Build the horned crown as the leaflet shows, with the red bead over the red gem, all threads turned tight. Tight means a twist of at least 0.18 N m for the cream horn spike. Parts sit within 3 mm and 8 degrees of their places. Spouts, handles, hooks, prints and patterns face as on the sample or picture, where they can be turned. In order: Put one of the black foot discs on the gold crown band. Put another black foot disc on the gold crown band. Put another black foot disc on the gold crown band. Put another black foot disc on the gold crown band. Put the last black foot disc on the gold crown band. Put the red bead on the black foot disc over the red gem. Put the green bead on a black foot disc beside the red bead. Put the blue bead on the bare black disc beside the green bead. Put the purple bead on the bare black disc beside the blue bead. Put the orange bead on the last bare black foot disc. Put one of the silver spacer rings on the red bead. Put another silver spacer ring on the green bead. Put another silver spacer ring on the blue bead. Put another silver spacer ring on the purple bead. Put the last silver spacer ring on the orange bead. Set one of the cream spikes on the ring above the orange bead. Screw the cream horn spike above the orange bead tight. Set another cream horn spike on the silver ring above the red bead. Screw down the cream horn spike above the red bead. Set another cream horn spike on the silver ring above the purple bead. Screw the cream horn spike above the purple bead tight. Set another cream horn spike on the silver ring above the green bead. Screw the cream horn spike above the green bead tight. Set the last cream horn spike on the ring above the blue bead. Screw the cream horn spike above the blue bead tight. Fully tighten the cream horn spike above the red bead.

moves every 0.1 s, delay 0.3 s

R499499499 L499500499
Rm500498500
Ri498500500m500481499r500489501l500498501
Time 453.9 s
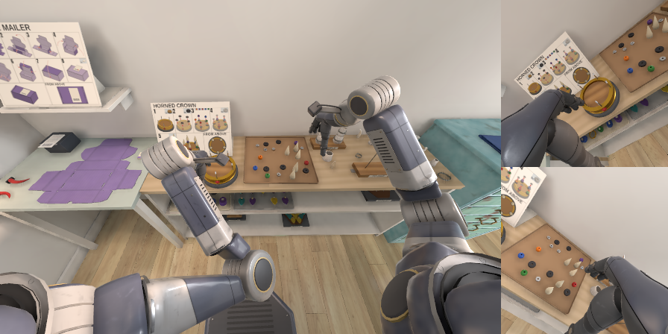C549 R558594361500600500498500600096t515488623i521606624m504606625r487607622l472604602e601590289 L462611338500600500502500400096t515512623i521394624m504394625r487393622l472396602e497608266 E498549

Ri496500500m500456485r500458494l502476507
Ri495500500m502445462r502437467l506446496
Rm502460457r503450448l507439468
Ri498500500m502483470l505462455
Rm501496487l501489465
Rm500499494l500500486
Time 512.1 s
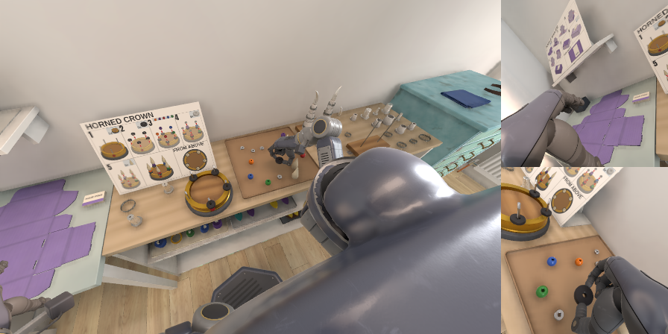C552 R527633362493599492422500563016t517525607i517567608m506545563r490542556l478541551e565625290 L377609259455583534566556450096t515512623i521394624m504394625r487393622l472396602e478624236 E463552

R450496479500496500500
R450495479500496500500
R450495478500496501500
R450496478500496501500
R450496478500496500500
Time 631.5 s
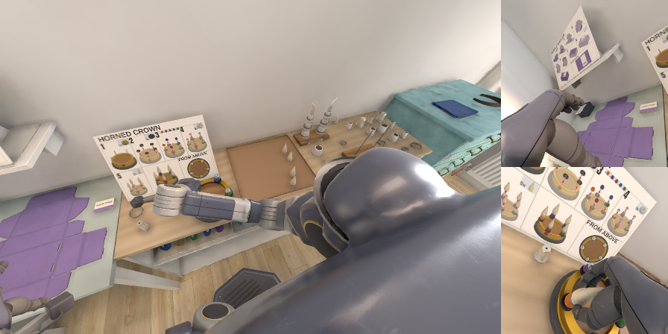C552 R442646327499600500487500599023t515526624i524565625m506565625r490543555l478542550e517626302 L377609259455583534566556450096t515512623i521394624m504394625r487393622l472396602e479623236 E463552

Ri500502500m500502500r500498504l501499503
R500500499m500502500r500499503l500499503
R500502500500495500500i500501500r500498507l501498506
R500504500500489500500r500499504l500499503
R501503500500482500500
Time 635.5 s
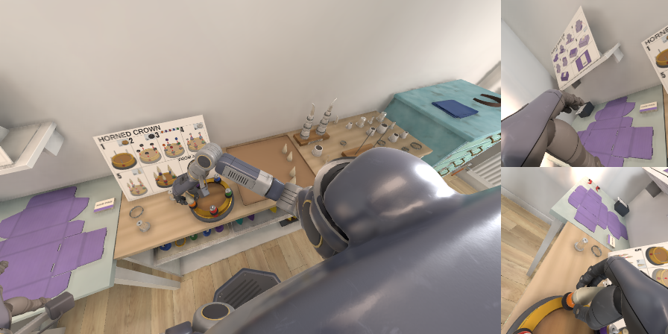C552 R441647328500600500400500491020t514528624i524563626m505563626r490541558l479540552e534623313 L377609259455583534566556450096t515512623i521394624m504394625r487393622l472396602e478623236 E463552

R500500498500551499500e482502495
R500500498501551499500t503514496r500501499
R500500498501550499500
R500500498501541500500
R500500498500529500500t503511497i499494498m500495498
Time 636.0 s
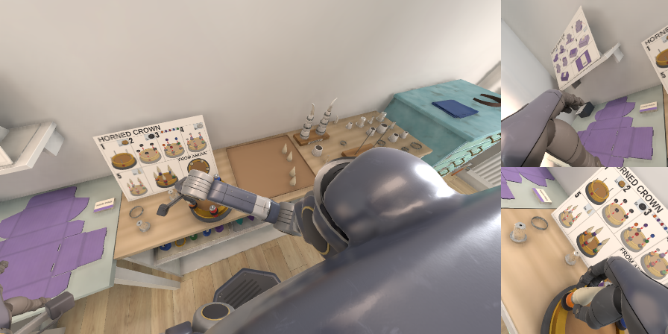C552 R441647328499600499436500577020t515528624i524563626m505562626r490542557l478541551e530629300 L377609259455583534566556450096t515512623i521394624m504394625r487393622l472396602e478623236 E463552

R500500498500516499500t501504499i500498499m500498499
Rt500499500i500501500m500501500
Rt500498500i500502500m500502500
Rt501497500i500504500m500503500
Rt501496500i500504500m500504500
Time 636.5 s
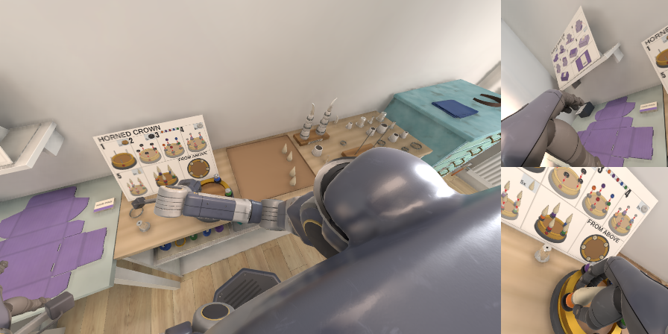C552 R441647328499600501487499599021t514527624i524563625m505563626r490543556l478541551e518627302 L377609259455583534566556450096t515512623i521394624m504394625r487393622l472396602e478624236 E463552

R500499499t501498500i500505500m500506500r500498504l500499502
Ri499503500m501504499r500499504l501498505
R501500500500498500500r500500505l500499504
R501500500500489500500r500499505
R501500499500478500500r500499505l500500502e518504500
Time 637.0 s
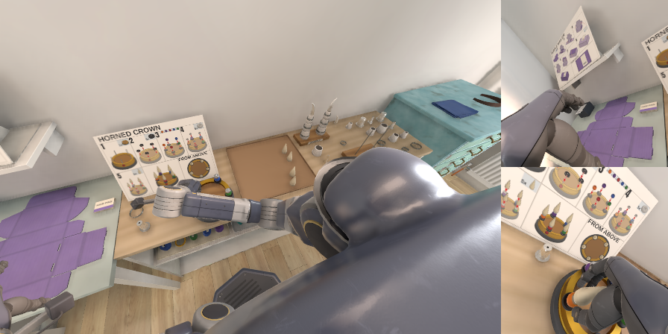C552 R441647327500600500487500599031t515523624i524569626m505569626r490541558l478541553e517626302 L377609259455583534566556450096t515512623i521394624m504394625r487393622l472396602e478624236 E463552

R501500499500465500500t500501500r500499503
R501499500500454500500r500500502
R501499499500449500500l500500502
R501499499500449500500r500500501
R500499499500449500500e516492517
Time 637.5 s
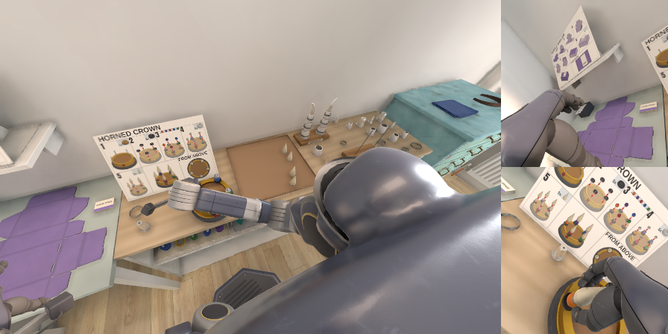C552 R441647327500600500448500585031t515524624i523570626m506570625r490540565l478540557e525628301 L377609259455583534566556450096t515512623i521394624m504394625r487393622l472396602e478624236 E463552

R500500500500449501500l501500501
R501500501500449501500
R501500500500448500500l501499501
R501499499500448500500
R500499499499449500500
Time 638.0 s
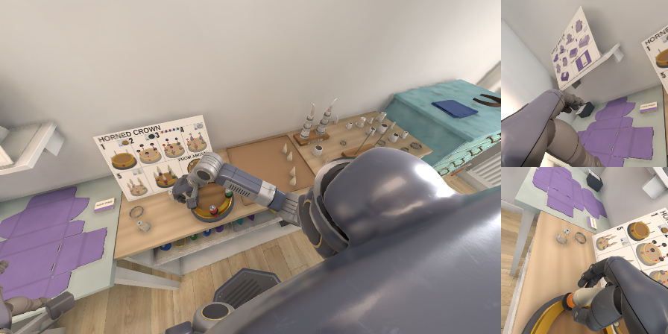C552 R441648327500600501400500506031t515524624i523570626m506570625r490540566l478540559e535627306 L377609259455583534566556450096t515512623i521394624m504394625r487393622l472396602e478623236 E463552

R500499499499449499500
R500498499500448500500
R500498498500448501500
R500499498500451500500t500504500i500495500m500497500
R500499499500460500500m500496500
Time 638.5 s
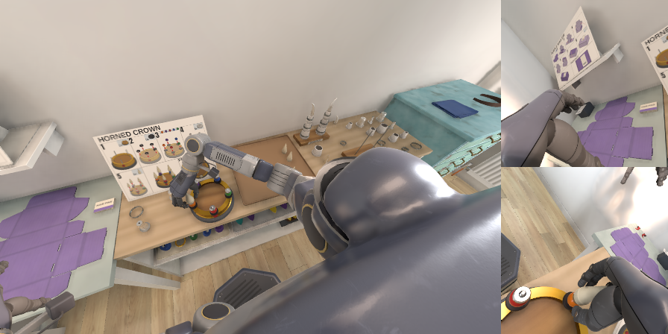C552 R441648328501600500439501421031t515524624i523570626m506570625r490540566l479539560e527612325 L377609259455583534566556450096t515512623i521394624m504394625r487393622l472396602e479623236 E463552

R500499499500471500500t500504500i500494500m500496500
R501499499500484500500t500499500i500494500m500496500
Rt500499500i500499500m500496501
Rm500496501
Rm500495500
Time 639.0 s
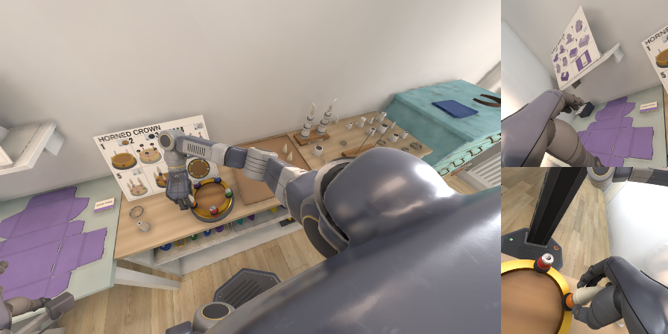C552 R441647327500600500508500400024t515526625i524565626m506566625r490540566l479539560e508599331 L377609259455583534566556450096t515512623i521394624m504394625r487393622l472396602e479623236 E463552

Rt500505499i500495499m500498499
Rt500509498i499493498m500497498r500500498l500500498
R501500500500506500500t500511497i499492498m500496497r500500497l501500497e506500503
R501500500500516500500r500500497
R500500500501529500500t501510498m500495498r500500497l501500497
R500500500501542500500t502509498r500500497
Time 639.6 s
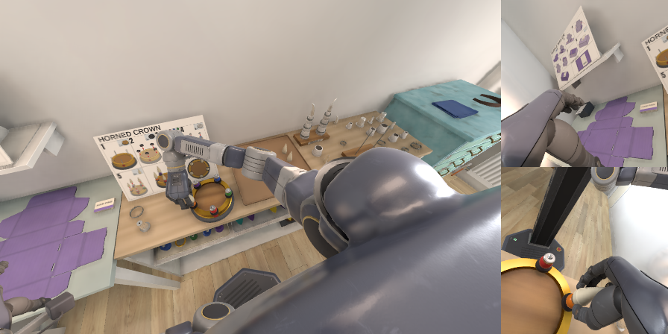C552 R441647327500600500509500400021t515527624i524563626m506563625r490540565l479539559e506598331 L377609259455583534566556450096t515512623i521394624m504394625r487393622l472396602e479623236 E463552

R501500500500549501500t503510498r500500497l500500498
R501500500500551501500t503511497i499492498m499494498r500500497l500500498e542531482
R501500500500551500500t503513497m499493498l500500498
R501500499500551500500i498491498r500501497l500501498
R501500499500551500500t503513497i498491497l500501498
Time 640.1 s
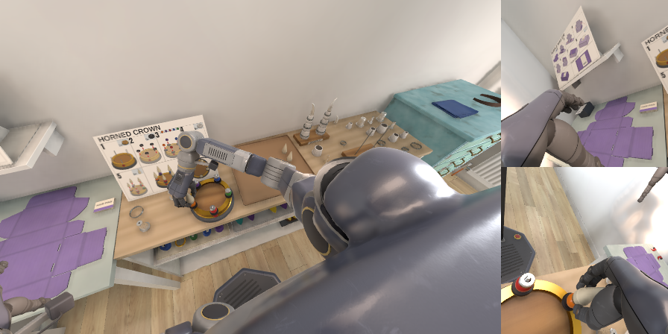C552 R441647327500600500443500418020t514528624i524563626m507563625r490540560l479539555e522608328 L377609259455583534566556450096t515512623i521394624m504394625r487393622l472396602e478623236 E463552

R501500499500551500500
R500500499500551500500r499501499l500501499
R500500499500551500500
R501500498500551499500
R501500498500551499500r500502499l500501499e484505488
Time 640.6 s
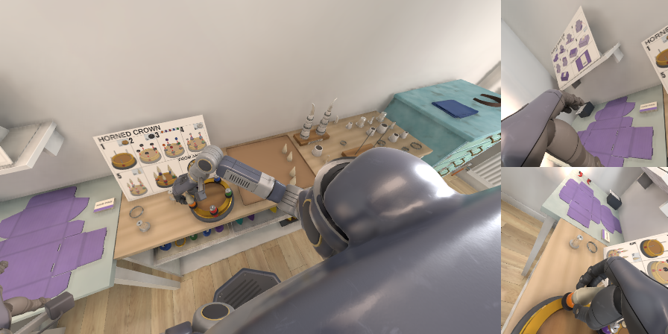C552 R441647328500600500400500501020t515528624i524562626m506563625r490541557l479540552e536623311 L377609259455583534566556450096t515512623i521394624m504394625r487393622l472396602e478624236 E463552

R500500498500551499500
R500500498500552499500
R500500498501546499500
R500500498501535499500
R500499498500522499500t502507499i499495499m500497499
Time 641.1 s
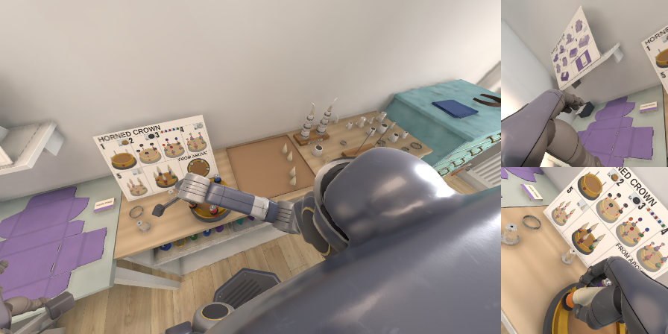C552 R441647328499600499444500583019t515528624i524562626m506562625r490543556l478542551e529629301 L377609259455583534566556450096t515512623i521394624m504394625r487393622l472396602e478623236 E463552

R500499498500510499500t501500500i500501500m500499500
Rt500499500i500502500m500501500
Rt500498500i500503500m500503500
R500500499t500496500i500503500m500504500
Ri500505500m500506500r500499502l500499501
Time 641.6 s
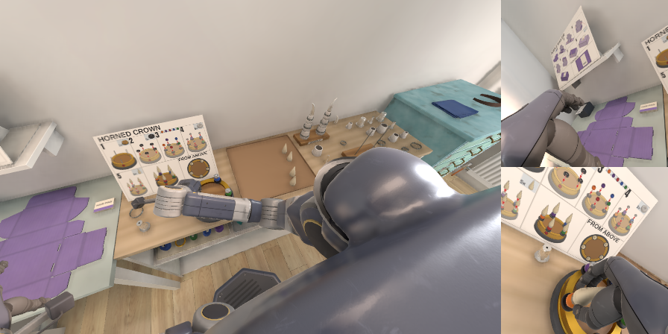C552 R441647328499600500487499599022t514527624i524564626m506563626r490543556l478542551e518626303 L377609259455583534566556450096t515512623i521394624m504394625r487393622l472396602e478624236 E463552

Rt501499500r500497503l501498505
Rt501500500i499503500m500502500r500498506l500499504
Rr500499504l501498504
Rl501499504
R501499499500498500500r500500502l501499504
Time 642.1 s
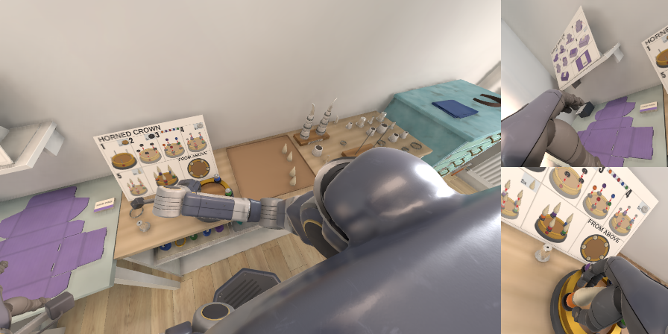C552 R441647328500600500487500599031t514523624i524569626m506570626r490541559l478540554e517626303 L377609259455583534566556450096t515512623i521394624m504394625r487393622l472396602e478624236 E463552

R501499499500495500500r500500502e505500503
R501500499500492500500r500500502
R501500500500491500500r500500502
R500500499500492500500r500500502
R500499499500492500500r500500502
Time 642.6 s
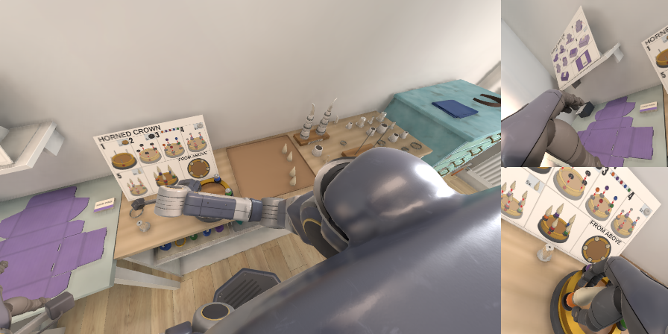C552 R441647328500600500482500598032t515523624i524570626m506570626r490540563l479539559e518626304 L377609259455583534566556450096t515512623i521394624m504394625r487393622l472396602e478624236 E463552

R501500499500482500500
R501500500500465500500
R501499499500453500500e530505495
R501499499500449501500
R501499500500449501500
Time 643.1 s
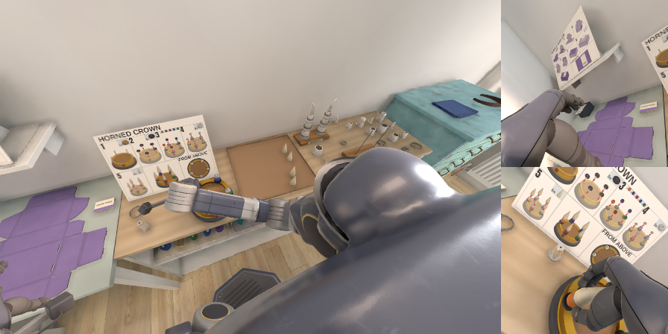C552 R441647327501600500456500590032t515523624i524570626m506570626r490540566l479539559e524628302 L377609259455583534566556450096t515512623i521394624m504394625r487393622l472396602e479624236 E463552

R500499500500449500500
R500499500500448500500e507483534
R501500500499448500500
R501500500499449500500
R501499499500449500500
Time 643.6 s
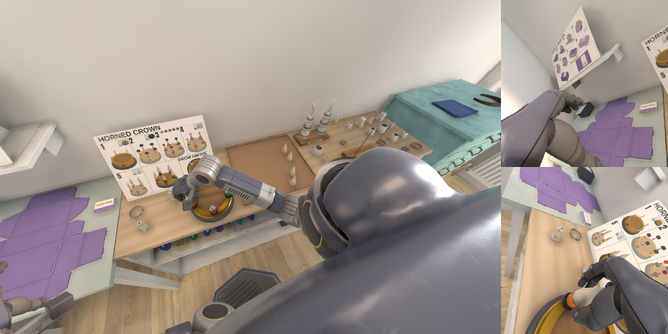C552 R441647327501600501401501515032t515523624i523570626m506570626r490540566l479539559e535627305 L377609259455583534566556450096t515512623i521394624m504394625r487393622l472396602e478624236 E463552

R500498499500448500500
R500498499499448500500
R500499499499449500500
R500499499500449501500
R500499498500455501500t500505500i500494500m500494500
